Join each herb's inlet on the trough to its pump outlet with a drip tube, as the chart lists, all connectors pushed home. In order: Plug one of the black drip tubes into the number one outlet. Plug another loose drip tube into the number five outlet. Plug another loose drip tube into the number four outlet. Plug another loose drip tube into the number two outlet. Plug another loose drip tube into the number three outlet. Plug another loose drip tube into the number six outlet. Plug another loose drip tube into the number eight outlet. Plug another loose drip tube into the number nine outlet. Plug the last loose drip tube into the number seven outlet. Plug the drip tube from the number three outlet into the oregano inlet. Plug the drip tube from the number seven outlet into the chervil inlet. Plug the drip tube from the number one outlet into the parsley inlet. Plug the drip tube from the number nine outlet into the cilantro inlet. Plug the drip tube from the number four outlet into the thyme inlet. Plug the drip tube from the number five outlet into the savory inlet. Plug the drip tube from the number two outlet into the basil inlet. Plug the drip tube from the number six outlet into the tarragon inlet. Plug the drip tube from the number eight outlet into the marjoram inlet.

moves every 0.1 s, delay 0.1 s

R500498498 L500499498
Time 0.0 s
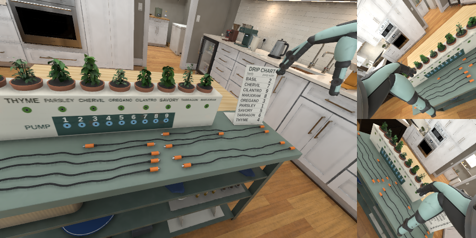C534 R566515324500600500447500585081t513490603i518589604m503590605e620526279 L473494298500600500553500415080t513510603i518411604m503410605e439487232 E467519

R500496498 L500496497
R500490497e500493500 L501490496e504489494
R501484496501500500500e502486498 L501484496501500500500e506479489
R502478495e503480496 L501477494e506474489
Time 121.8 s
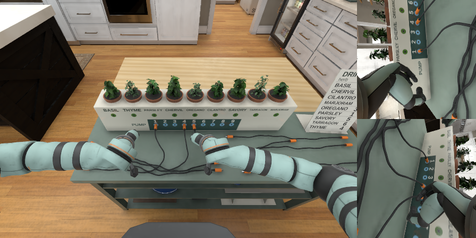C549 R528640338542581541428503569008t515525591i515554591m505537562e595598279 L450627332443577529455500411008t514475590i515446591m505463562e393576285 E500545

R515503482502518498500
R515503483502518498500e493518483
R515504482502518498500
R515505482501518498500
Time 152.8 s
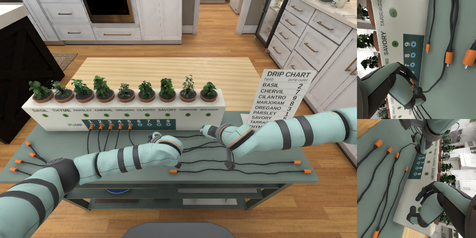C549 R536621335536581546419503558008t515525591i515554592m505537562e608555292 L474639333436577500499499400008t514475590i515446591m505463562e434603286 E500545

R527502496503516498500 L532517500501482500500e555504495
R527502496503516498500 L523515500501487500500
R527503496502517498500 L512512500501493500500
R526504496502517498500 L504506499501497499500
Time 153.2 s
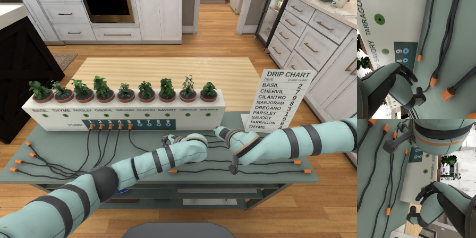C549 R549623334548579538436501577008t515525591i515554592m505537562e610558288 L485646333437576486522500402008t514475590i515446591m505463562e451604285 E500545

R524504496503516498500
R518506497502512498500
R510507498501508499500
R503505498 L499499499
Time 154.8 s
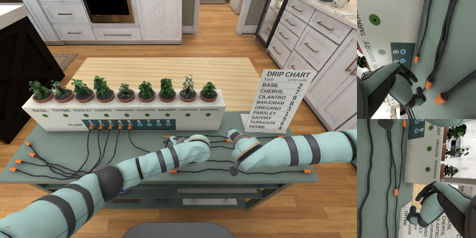C549 R559627333557577529455500589008t515525591i515554592m505537562e612563286 L486648333438577485523500403008t514475590i515446591m505463562e452604285 E500545

L499506498500506500500
L498509498500506500500
L498511498500504500500
L499509498500502500500
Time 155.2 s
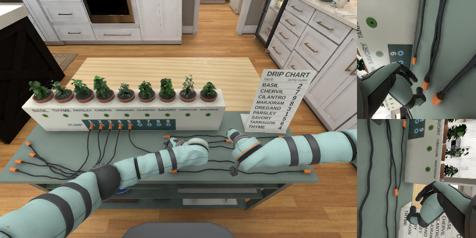C549 R559627333557577529455500589008t515525591i515554592m505537562e612563286 L486651333436576490516500401008t514475590i515446591m505463562e449603286 E500545

L499505499
L499502500
L499500502
L498498505500502500500
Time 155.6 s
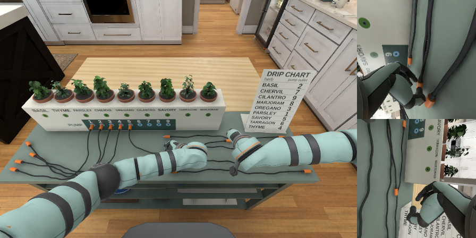C549 R559627333557577529455500589008t515525591i515554592m505537562e612563286 L486654333436576491515500401008t514475590i515446591m505463562e450603286 E500545

L497498509500504500500
L497498510500505499500
L498498510500505499500
hold
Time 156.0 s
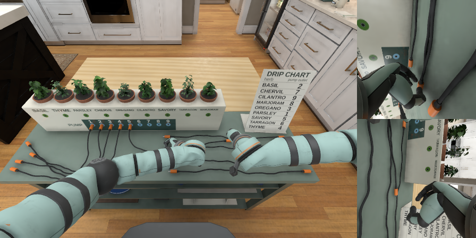C549 R559627333557577529455500589008t515525591i515554592m505537562e612563286 L485654338436577494509500400008t514475590i515446591m505463562e448600289 E500545

hold
L499498499
hold
L498499499
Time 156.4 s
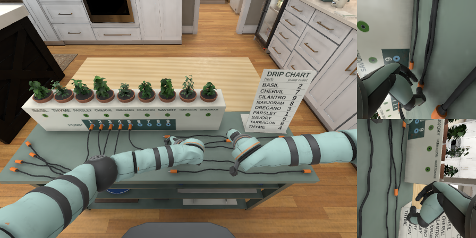C549 R559627333557577529455500589008t515525591i515554592m505537562e612563286 L485654339436577495508500400008t514475590i515446591m505463562e448599290 E500545

L498501498
L498504496
L499505496500499500500e502499501
L499504497
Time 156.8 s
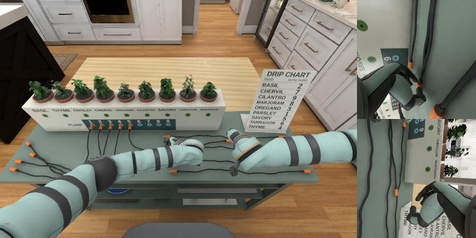C549 R559627333557577529455500589008t515525591i515554592m505537562e612563286 L485655338436577495508500400008t514475590i515446591m505463562e448600289 E500545

hold
hold
Lt500496501i500504501
hold
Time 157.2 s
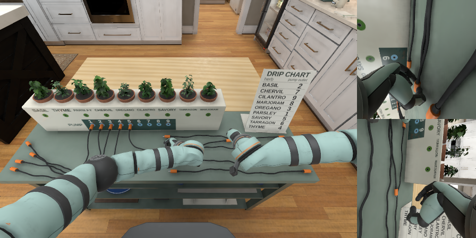C549 R559627333557577529455500589008t515525591i515554592m505537562e612563286 L485656338436577495508500400008t514475590i515446591m505463562e448599290 E500545

Li500499501
Lt501497498i501503499
Lt502491495i502510496m500500498
Lt502486491i503516492m500500497
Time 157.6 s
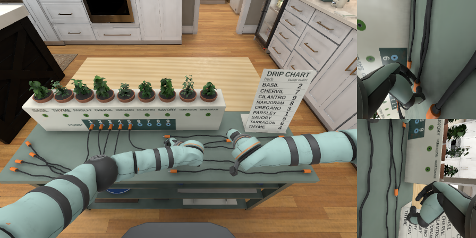C549 R559627333557577529455500589008t515525591i515554592m505537562e612563287 L485656338436577495508501400004t514472590i515446591m505463562e448599290 E500545

Lt502485491i503516491
Lt502487493i502515492m500500497
hold
Lm500500497
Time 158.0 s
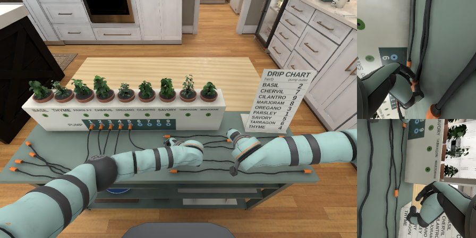C549 R559627333557577529455500589008t515525591i515554592m505537562e612563286 L485656338436577495509500400000t514468587i517449590m505463558e448599290 E500545

L500501498i501515493
Li501515492m500500497
hold
hold
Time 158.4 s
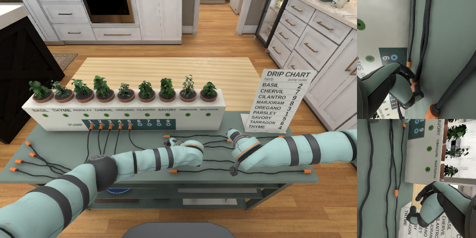C549 R559627333557577529455500589008t515525591i515554592m505537562e612563286 L485656338436577495509500400000t514468588i515449590m505463555e448599290 E500545

L498492499500502500500t503487493i503515492m500499498
L496483499499505500500
L493481501499510499500t502488494i503514493
L490483503499515498500t502487493i503515492
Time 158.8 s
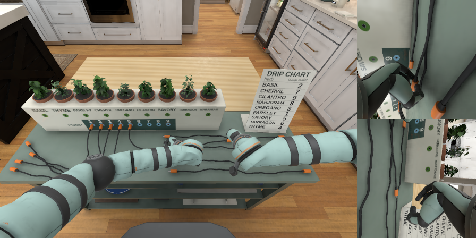C549 R559627333557577529455500589008t515525591i515554592m505537562e612563286 L484652338436577498503499400000t515468588i515449590m505462553e442598291 E500545

L487485504498517498500t502486493
L485487505498518499500i503516491e466478513
L485489506498518498500
L484490506498518498500
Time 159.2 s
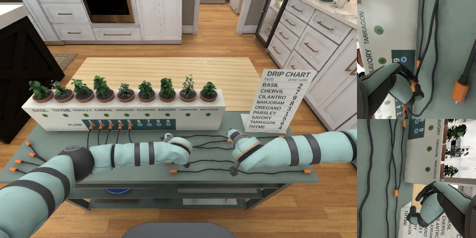C549 R559627333557577529455500589008t515525591i515554592m505537562e612563286 L479646340439578511480498402000t514468588i515450591m505462553e431593295 E500545

L484491506498518498500
L483491506498518498500
L483492506498518498500
L483492506498518498500
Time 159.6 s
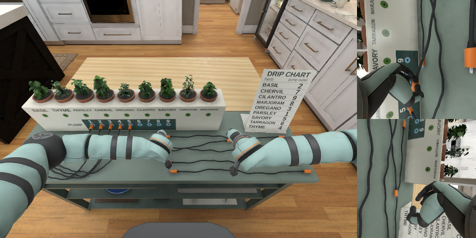C549 R559627332557577529455500589008t515525591i515554592m505537562e612563286 L473643344446580525453496412000t514468588i516450591m505462553e416583297 E500545

L483492506498517498500e472473498
L483491507498517497500e474472497
L483491507498518497500
L483492507498518498500
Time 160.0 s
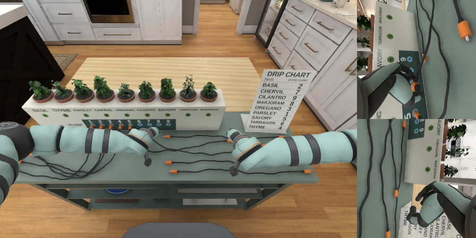C549 R559627333557577529455500589008t515525591i515554592m505537562e612563286 L465640348458583537429496430000t514468588i516450591m505462553e401569295 E500545

L484493507499518498500
L483494507498518498500
L483496509498518498500
L484500510498518497500
